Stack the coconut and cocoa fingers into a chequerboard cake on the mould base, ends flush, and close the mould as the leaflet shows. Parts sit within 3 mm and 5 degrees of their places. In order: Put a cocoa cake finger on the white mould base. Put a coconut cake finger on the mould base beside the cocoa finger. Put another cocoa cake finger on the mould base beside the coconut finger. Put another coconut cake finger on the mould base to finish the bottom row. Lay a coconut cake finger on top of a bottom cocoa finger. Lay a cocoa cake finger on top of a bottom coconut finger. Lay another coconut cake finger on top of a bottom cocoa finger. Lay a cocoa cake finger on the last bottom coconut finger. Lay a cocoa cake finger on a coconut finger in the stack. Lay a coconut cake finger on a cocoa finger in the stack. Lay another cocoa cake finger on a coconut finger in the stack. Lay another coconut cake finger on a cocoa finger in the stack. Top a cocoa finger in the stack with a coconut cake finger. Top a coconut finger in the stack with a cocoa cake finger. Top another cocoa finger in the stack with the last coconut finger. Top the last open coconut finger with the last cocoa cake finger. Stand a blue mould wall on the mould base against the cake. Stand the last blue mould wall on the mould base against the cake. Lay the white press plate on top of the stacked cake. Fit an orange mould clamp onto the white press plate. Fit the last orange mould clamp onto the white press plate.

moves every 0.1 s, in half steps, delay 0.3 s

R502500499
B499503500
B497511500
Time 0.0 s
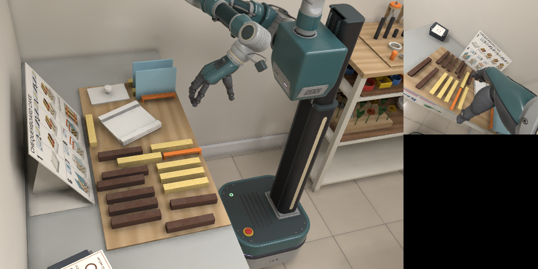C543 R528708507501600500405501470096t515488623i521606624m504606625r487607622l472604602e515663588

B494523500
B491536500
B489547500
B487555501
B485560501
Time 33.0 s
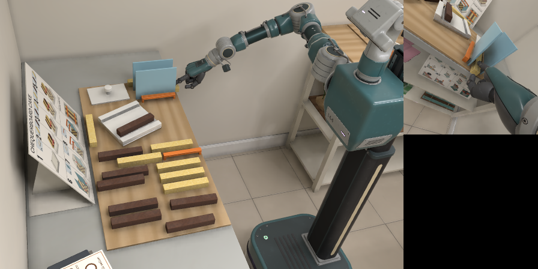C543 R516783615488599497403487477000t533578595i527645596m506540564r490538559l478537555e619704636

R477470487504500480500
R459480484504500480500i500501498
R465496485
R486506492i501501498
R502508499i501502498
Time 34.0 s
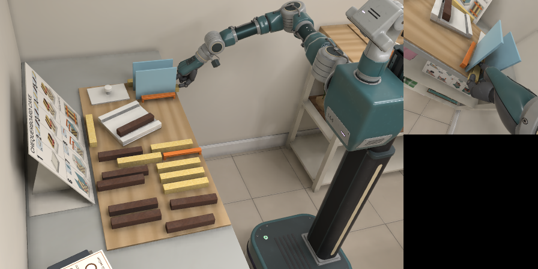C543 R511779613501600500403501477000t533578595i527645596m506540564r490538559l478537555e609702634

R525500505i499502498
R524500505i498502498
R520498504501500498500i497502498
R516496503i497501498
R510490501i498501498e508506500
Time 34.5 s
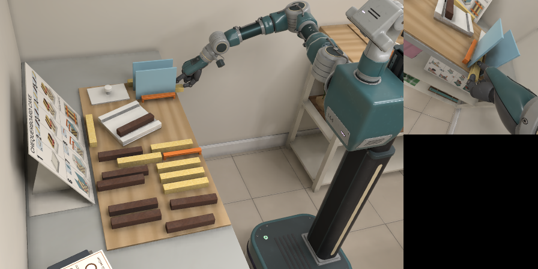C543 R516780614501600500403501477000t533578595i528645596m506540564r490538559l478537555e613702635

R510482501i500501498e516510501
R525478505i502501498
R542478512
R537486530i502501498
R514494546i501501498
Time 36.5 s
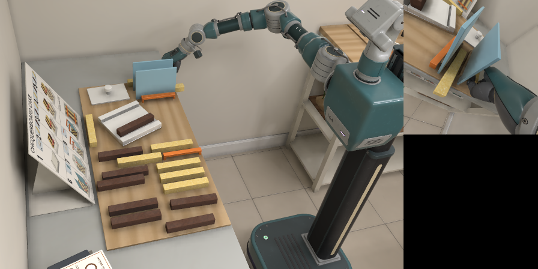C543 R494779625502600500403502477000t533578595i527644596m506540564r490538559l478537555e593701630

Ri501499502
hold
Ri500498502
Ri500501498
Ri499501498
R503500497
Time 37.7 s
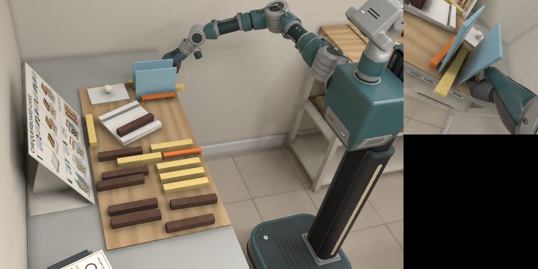C543 R494780625502600500403502477000t533578595i526644595m506540564r490538559l478537555e593701630

R530498505i501499501
R530500505i500501498
R531500507
R532498505i499501499
R532498505i498498503e530508505
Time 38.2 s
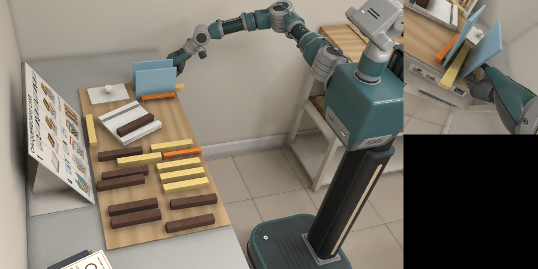C543 R499780626502600500403502477000t533578595i527645596m506540564r490538559l478537555e598701632

R530498505i498497504e527510506
R529498507
R531500507i500498503
R530500505i502498503
R526500504i503499502
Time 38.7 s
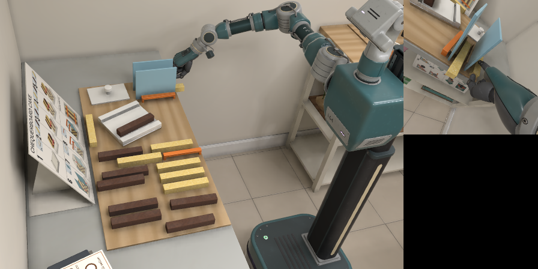C543 R506780628502600500403502477000t533578595i526645595m506540564r490538559l478537555e606703634

R522498502i503501498
R518500503i502501498
R514500502
R508494500i499502498
R506486500i497502498
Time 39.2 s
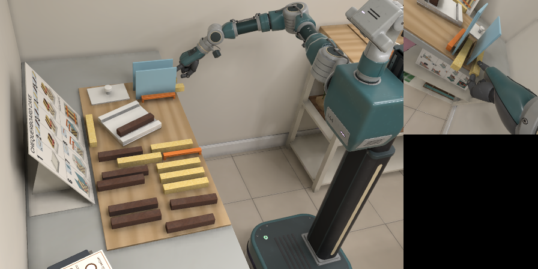C543 R513780630501600500403501477000t533578595i528645596m506540564r490538559l478537555e612703635

R507470498
R507452498
R509440498i500501499
R510436501i501500500
R508450500i501500500
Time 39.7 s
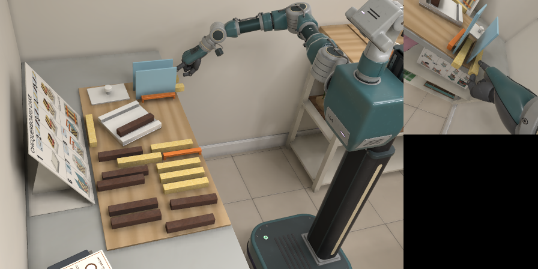C543 R515777631502600500403502477000t533578595i526646594m506540564r490538559l478537555e615703635

R504474499i501500499
hold
Ri500501498
Ri500501498
Ri500501498
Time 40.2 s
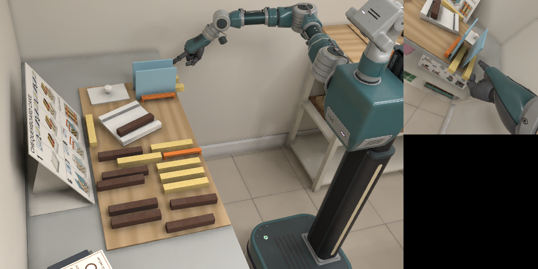C543 R517765631502600501403502477000t533578595i527646593m506540564r490538559l478537555e619703636

hold
Ri500502498
Ri500502498
Rt500498502i500500501
Rt499485515i499490511m500498512
Rt494455531i498478521m499509540r500500502l500500501
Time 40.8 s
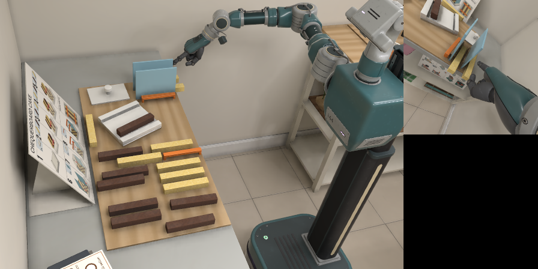C543 R516765631502600501403502477000t533578595i527645596m506540564r490538559l478537555e619703636

Rt487429528i498468524m500541557r500500503l501500501
Rt486428514m500565546r500502506l501502504
Rt487451500i499482509m501557521
Rt492474496m502531503
Rt496490497m501511499
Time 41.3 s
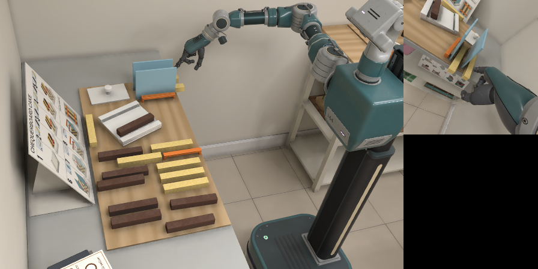C543 R516765631502600501403502477049t525525627i525618618m504560615r490538561l479537556e619703636

Rr500501501
Rt500501500i500496501m500499500
R501482498500502500500t500508501i500489501m500492500e498508499
R499460498498506499500t500513501i500484501m500487500
R495456494498516501500t500515500i500486500m500488500
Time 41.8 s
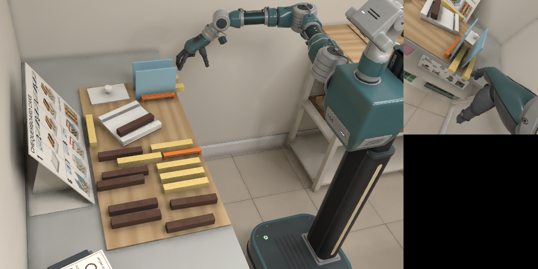C543 R516765631502600501403502477096t515488623i524606624m506606625r490540565l479539559e619703636

R490468493496528501500t500513500i500487500m500488500
R485478494496536501500t500513500i500487500m500488500
R483480493496540501500t500514500i500487500m500488500
R484480491496540501500t500511500i500495500m500488500
R484480491494540500500t500504500i500496500m500495500
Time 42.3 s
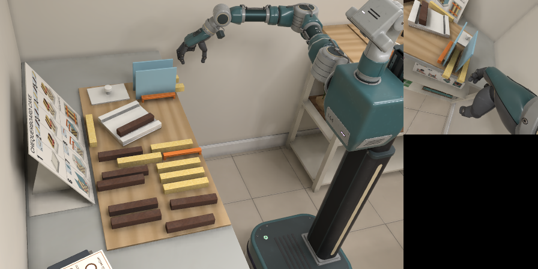C543 R515757630502600498400501491066t515506624i524585625m506589625r490540566l479539559e620703636

R483480493494540500500t500502500m500495500
R482480490495542503500m500499500
R482478490495542503500t500499500i500500501
R484480491495542503500t500501500i500499500m500499500
R484480491496540505500t500505500i500497500m500497500r500500499l500500499
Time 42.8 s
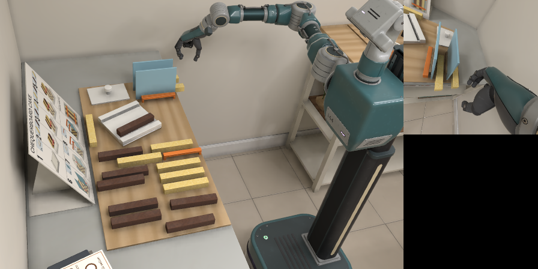C543 R510753629500600492404502526043t515518624i524575625m506576625r490540566l479539559e617702636

R486480492496540505500t499500500i500499500m500500501r500500501l500500501
R486478492496540505500t499500500m500499500r500500501l500500501
R484478491497540503500t500499500
R484480489497540503500
R484480489496542505500l500500499
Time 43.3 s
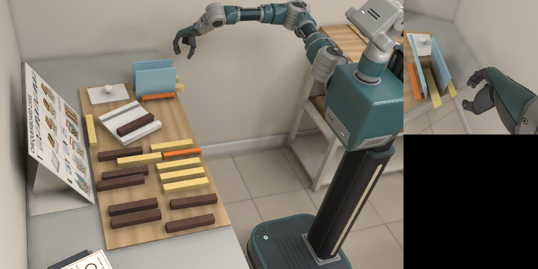C543 R505748627493599489419501559039t515520624i524573626m506575626r490540566l479539560e611701635

R484478489498542506500
R486478492498540506500
R486484492498540506500
R486490492498540506500
R488526490498532506500
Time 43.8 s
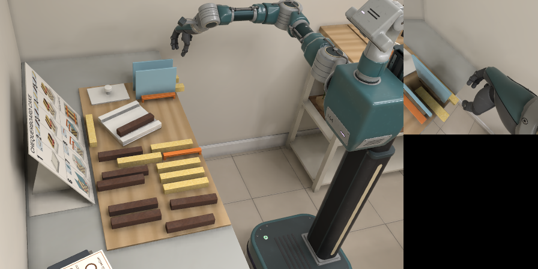C543 R500743624485598490446500584040t515519624i524574626m506574625r490540566l478539559e602700633

R493570494499520504500
R499600498501510502500
R502602499502504501500
R502584499
R502562499
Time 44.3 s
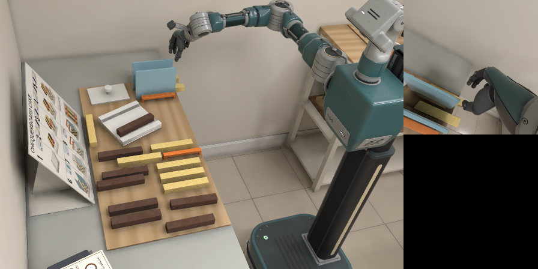C543 R497751623479597493470500595040t515519624i524574626m506574625r490540566l478539559e594700630

R502534499
R502512499
hold
hold
hold
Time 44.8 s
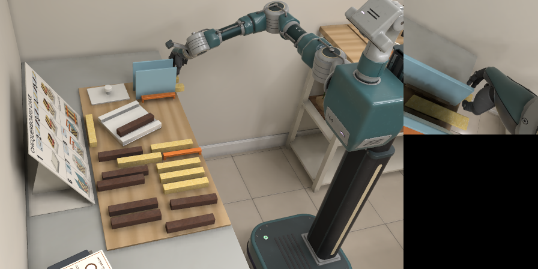C543 R496768623478597494471500596040t515519624i524574626m506574625r490540566l478539559e591701629

R502520499t500504500i500495500m500496500
R504538501500498500500t500505500i500494500m500495500
R504542501i500494500m500495500
R502528501t500504500i500494500m500495500
R502516499t500504500i500494500m500495500
Rt500504500i500494500m500495500
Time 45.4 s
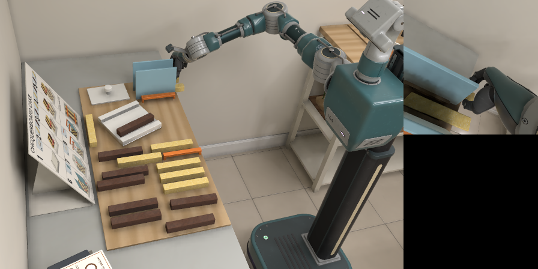C543 R497773623479598493470500596032t515523624i524569626m506570625r490540566l478539559e590702629

Rt500504500i500493500m500495500
Rt500499500i500499499m500495500
Rt500501500i499496499m500499500
Rt500507498i499495498m500499499r500500499
Rt501512497i499494498m500498498r500500497l501500497
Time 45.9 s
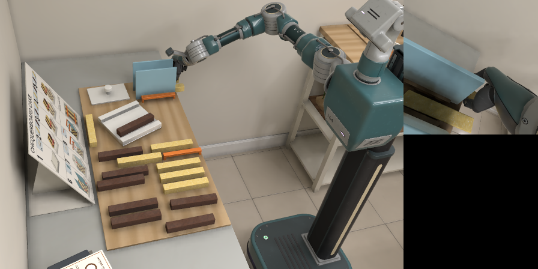C543 R497776624479597493470500596022t515526625i524563626m506563626r490540566l478539559e589702628

Rt501513497i499494498m500497498
Rt501511498m500496499r500500497
Rr500500497l501501497
Rt501509498i499494499
Rr500500497
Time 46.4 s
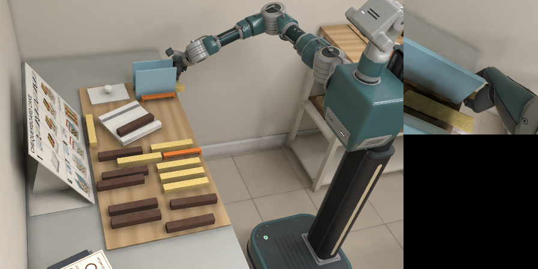C543 R497776623479597493470500596019t515528624i524561625m506562625r490540564l479539557e589702628

Rr500500497l500500498
hold
Ri499494498m500497498r499501497l500500498
hold
R502496501
Rr500501499l500501499
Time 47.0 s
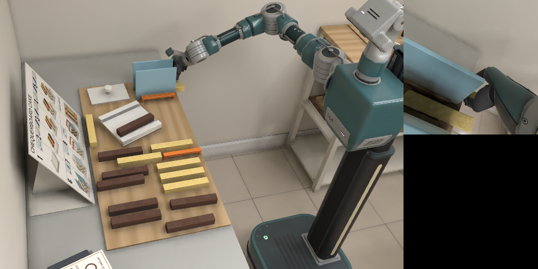C543 R497776623479597493470500596017t515529624i524561626m506562625r491540559l479540553e589702628

hold
hold
R502474499t502508498r500501499l500501499
R502446499
R503418497
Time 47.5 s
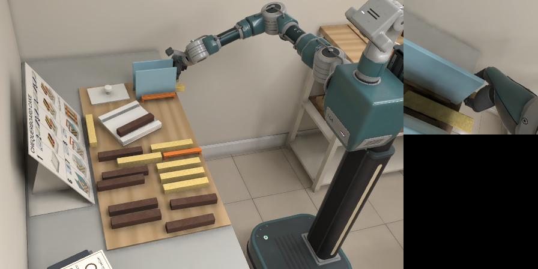C543 R496776624479597493470500596017t515529624i524560626m507562624r490542557l479541551e589702628

R505404497
R503394497
R502390499
R501388496
R501388490498500499500
